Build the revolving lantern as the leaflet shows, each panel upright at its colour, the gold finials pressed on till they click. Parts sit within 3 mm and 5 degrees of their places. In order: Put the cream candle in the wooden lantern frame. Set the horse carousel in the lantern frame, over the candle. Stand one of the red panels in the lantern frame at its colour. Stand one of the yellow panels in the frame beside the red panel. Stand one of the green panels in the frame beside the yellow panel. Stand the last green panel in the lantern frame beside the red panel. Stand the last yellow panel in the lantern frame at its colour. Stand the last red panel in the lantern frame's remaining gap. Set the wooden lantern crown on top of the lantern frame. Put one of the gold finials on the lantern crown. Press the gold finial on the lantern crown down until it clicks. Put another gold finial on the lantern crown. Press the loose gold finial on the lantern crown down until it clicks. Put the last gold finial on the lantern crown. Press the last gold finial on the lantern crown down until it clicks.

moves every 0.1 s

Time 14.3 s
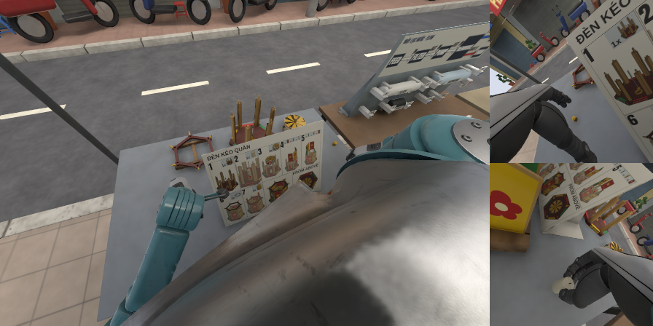C556 R615644340519598496412519544018t515529624i524563625m506561626e620544283 L457623296500600500562500422096t515512623i521394624m504394625e443609218 E462556

R500484501
R500491501t503523492i498487496m499487494
hold
Rt503524492
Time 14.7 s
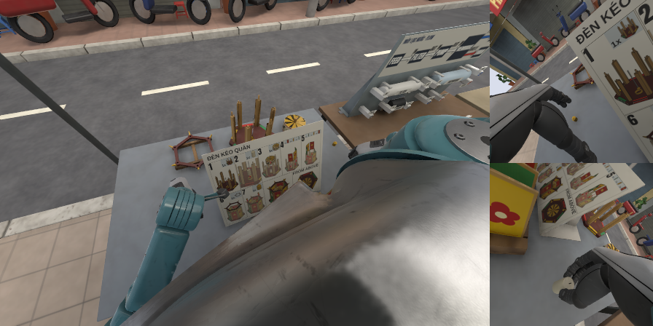C556 R615640340519598496412519544018t515529624i524563626m505561625e620542282 L457623296500600500562500422096t515512623i521394624m504394625e443609218 E462556

hold
hold
R493493506500499500500
R485485513500497500500
R477477520500494500500
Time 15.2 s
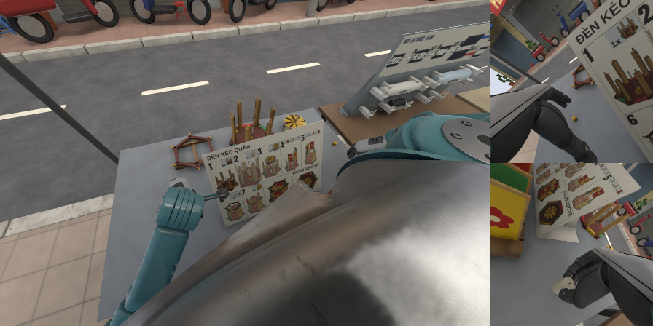C556 R612637343519598497411518543018t515529624i524563626m505560625e620540283 L457623296500600500562500422096t515512623i521394624m504394625e443609218 E462556

R472472525500493500500
R470470527500493501500
R469470527500493501500
R470469528500493500500
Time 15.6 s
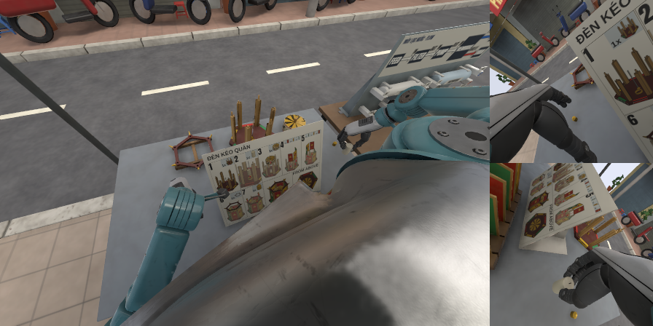C556 R600624354519598499407518533018t516529624i524563626m505560625e618535290 L457623296500600500562500422096t515512623i521394624m504394625e443609218 E462556

R470469528500493500500
R470469527500493501500
R470470527500493501500
R469470527500492501500
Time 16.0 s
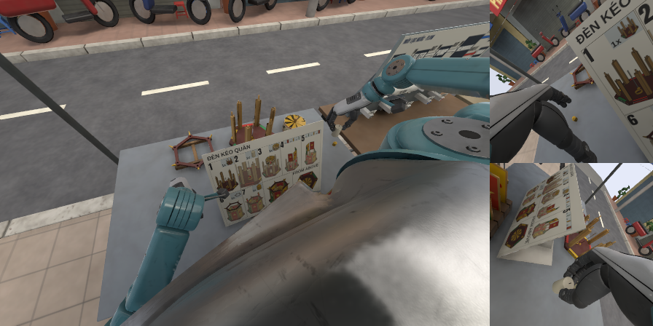C556 R587611366518598501404518523018t516529624i524563626m505560625e615533299 L457623296500600500562500422096t515512623i521394624m504394625e443609218 E462556

R468471527500492501500
R465474525500493500500
R461477522500493500500
R456483519501492501500
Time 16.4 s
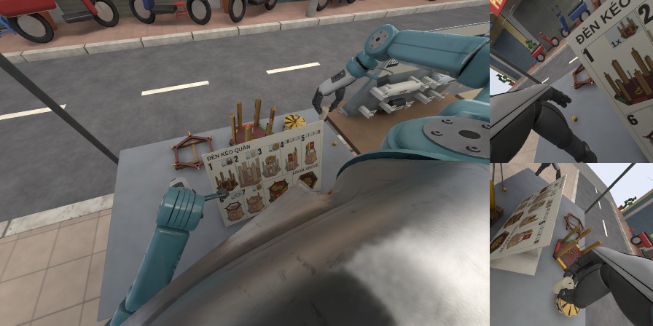C556 R571599377517598502402517512018t516529624i524563626m505560625e609535310 L457623296500600500562500422096t515512623i521394624m504394625e443609218 E462556

R453489515501492501500
R451495511500492500500t502524492i498486495
R450500507500492500500
R449503504500492501500
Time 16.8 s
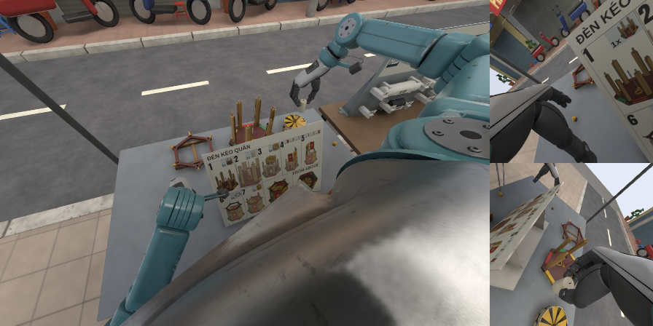C556 R550597382517599505401517500017t515529624i524563626m505560625e600538322 L457623295500600500562500422096t515512623i521394624m504394625e443609218 E462556

R449505503500493501500
R450506503500493501500e474504522
R450506503500493501500
R450504503501493501500
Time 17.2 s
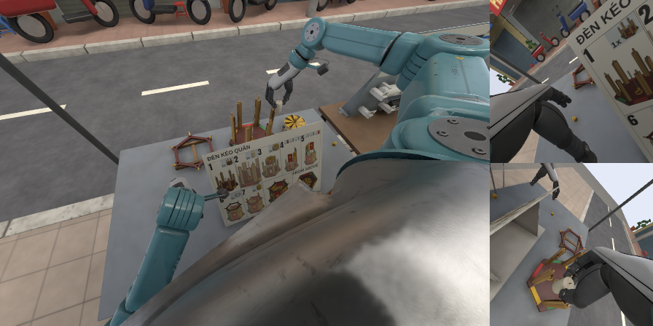C556 R528599383515599506402515489017t515529624i524563625m505560625e589541332 L457624296500600500562500422096t515512623i521394624m504394625e443609218 E462556

R452505502501493500500
R461504502500494500500
R473503501500496501500
R486501501
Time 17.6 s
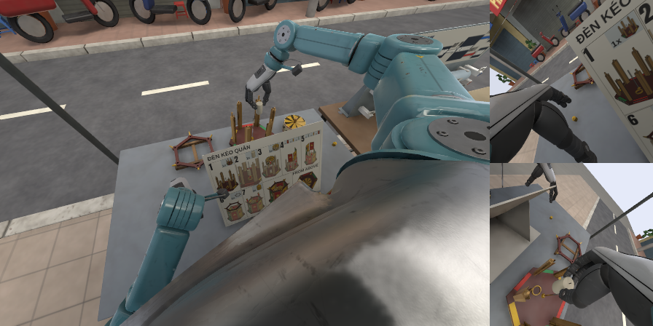C556 R512601384514599507403515481017t515529624i524563625m505560625e577544338 L457624296500600500562500422096t515512623i521394624m504394625e443609218 E462556

hold
hold
hold
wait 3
R501512499500500501500
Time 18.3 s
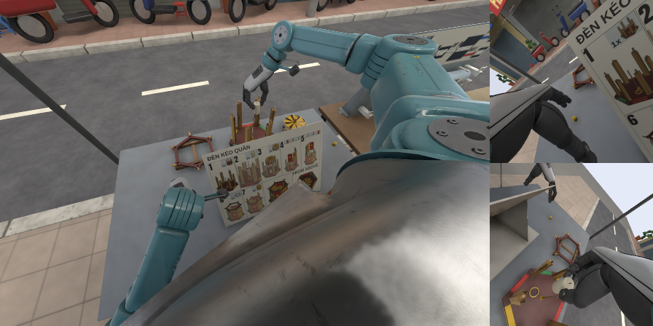C556 R510601384513599508403515481017t515529624i524563625m505560625e576544338 L457624296500600500562500422096t515512623i521394624m504394625e443609218 E462556

R501525499500500502500
R501535499
R500539500
R500542500e492511502
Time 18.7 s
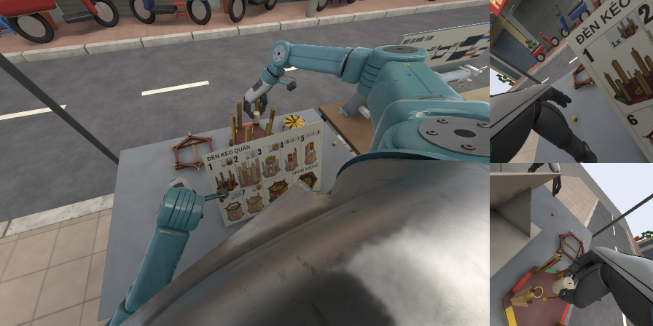C556 R511615384512599508403513481017t515529624i524563625m505560625e575549338 L457624296500600500562500422096t515512623i521394624m504394625e443609218 E462556

R500542499e491512502
R500541500
R500540500
R500534500
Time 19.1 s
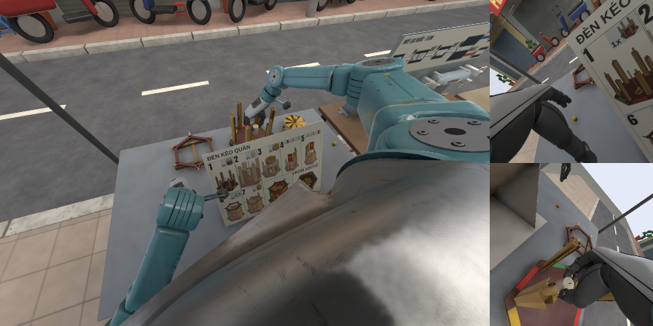C556 R511630384512599508403513481017t515529624i524563625m505560625e571555339 L457624296500600500562500422096t515512623i521394624m504394625e443609218 E462556

R500528500
R500523500
R500519499
R500513500
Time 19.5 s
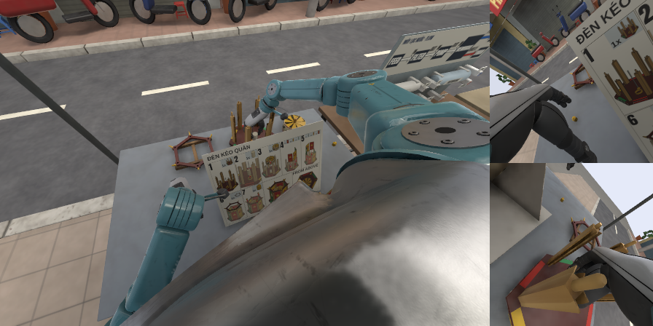C556 R511643384512599508403513481017t515529624i524563625m505560625e567561338 L457624296500600500562500422096t515512623i521394624m504394625e443609218 E462556

R500507500
R500504500
R500503500
R500503500
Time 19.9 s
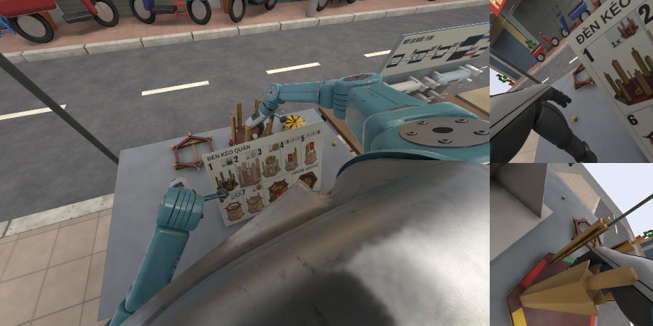C556 R511646384512599508403513481017t515529624i524563625m505560625e566562338 L457624296500600500562500422096t515512623i521394624m504394625e443609218 E462556

R500503500
R500504500
R500505499
R500505499
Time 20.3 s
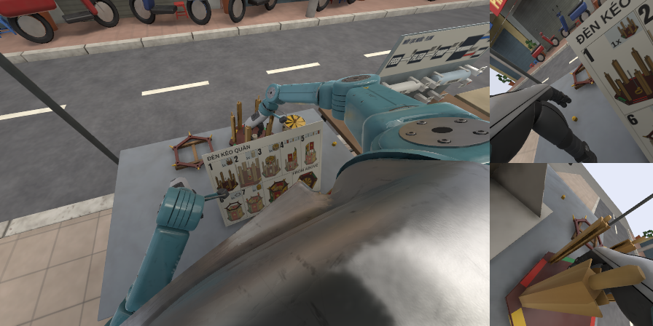C556 R510646384511599508403513481017t514530624i524563625m505560625e565563338 L457624296500600500562500422096t515512623i521394624m504394625e443609218 E462556

R501505499
hold
hold
R502498499
